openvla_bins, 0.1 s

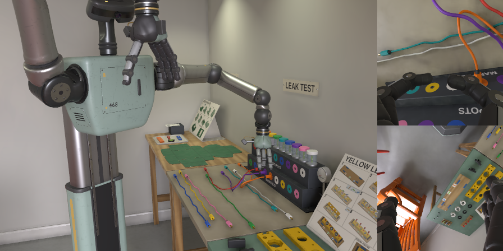R -96 -124 868, 4 98 20, 67 -17 73, 126, tips 0 -75 145, 23 74 147, 0 74 147, -23 74 147. L 334 189 1561, 0 100 4, 9 -4 100, 19, tips 0 19 129, 23 -103 129, 0 -18 131, -23 -103 129. Base. Camera 628, -4 -98 -20

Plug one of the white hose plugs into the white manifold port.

128 128 128 128 128 128 255 128 128 128 128 128 128 128 128 128 128 128 128 128 132 106 132 150 131 38 128 128 128 128 128 128 128 128 128 128 128 128 128 128 128
